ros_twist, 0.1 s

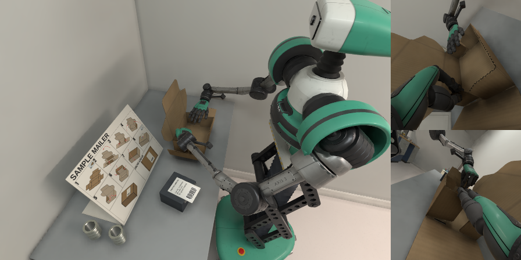R 360 -354 19, 11 52 -85, 27 80 53, 28, tips 51 105 74, 26 143 97, 5 153 102, -18 145 97, -39 122 86. L 444 -137 72, 23 -20 -95, 4 98 -20, 0, tips 15 -40 124, 26 -49 125, 8 -53 124, -10 -40 58, -21 -40 53. Base. Camera 370 601 878, 2 -72 -69, -100 -4 2

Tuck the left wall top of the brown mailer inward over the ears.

right_twist: {linear: {x: 0.000, y: 0.000, z: 0.000}, angular: {x: 0.00, y: 0.00, z: 0.00}}
right_gripper: {position: 0.029}
right_thumb: {thumb_x: 0.000, thumb_y: 0.000, thumb_z: 0.000}
right_index: {index_x: 0.000, index_y: 0.000, index_z: 0.000}
right_middle: {middle_x: 0.000, middle_y: 0.000, middle_z: 0.000}
right_ring: {ring_x: 0.000, ring_y: 0.000, ring_z: 0.000}
right_little: {little_x: -0.002, little_y: 0.003, little_z: -0.015}
left_twist: {linear: {x: -0.025, y: -0.018, z: -0.029}, angular: {x: 0.00, y: -0.03, z: 0.26}}
left_gripper: {position: 0.000}
left_thumb: {thumb_x: 0.000, thumb_y: 0.000, thumb_z: 0.000}
left_index: {index_x: 0.000, index_y: 0.000, index_z: 0.000}
left_middle: {middle_x: 0.000, middle_y: 0.000, middle_z: 0.000}
left_ring: {ring_x: 0.000, ring_y: 0.000, ring_z: 0.000}
left_little: {little_x: 0.000, little_y: 0.000, little_z: 0.000}
cmd_vel: {linear: {x: 0.000, y: 0.000}, angular: {z: 0.00}}
